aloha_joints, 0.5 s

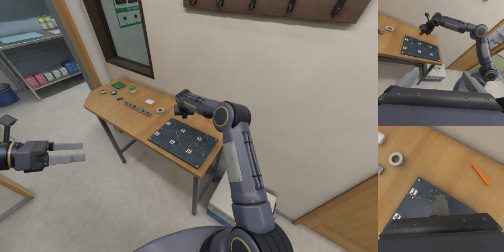R joints -3 62 7 51 -43 50 36, 740 -177 948, 43 -9 -90, -21 -98 0, 0. L joints 26 5 0 100 43 85 96, 405 231 1181, 20 -87 -45, -80 -41 44, 110. Torso joints 541. Camera 52 -20 1558, 69 -19 -70, -26 -97 0
[0.448, 0.085, -0.001, 1.749, 0.758, 1.487, 1.676, 1.00, -0.057, 1.081, 0.116, 0.887, -0.748, 0.869, 0.635, 0.00, 0.541]

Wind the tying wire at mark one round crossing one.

[0.448, 0.085, -0.001, 1.748, 0.758, 1.487, 1.676, 1.00, 0.001, 1.223, 0.208, 0.657, -0.753, 0.742, 0.325, 0.00, 0.541]
